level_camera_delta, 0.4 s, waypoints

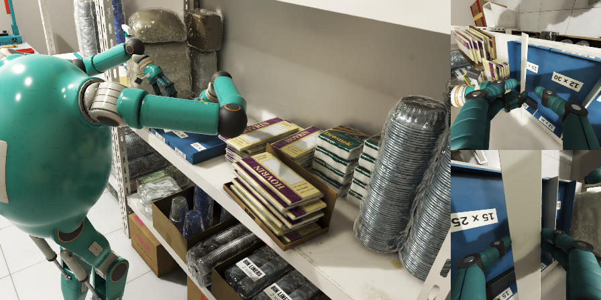R -74 601 1306, -36 81 47, -49 -59 64, 46, tips 0 -32 145, 12 31 147, -12 31 147. L -189 535 1311, 59 74 -34, -47 65 59, 28, tips 0 23 146, 12 -22 147, -12 -22 147. Base. Camera 1564, 3 50 87, 100 -5 0

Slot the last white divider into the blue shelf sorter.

R480486510522500517486t500508498i500494499m500494499 L514516492501500501501t500500500i500500500m500500500 B500500500
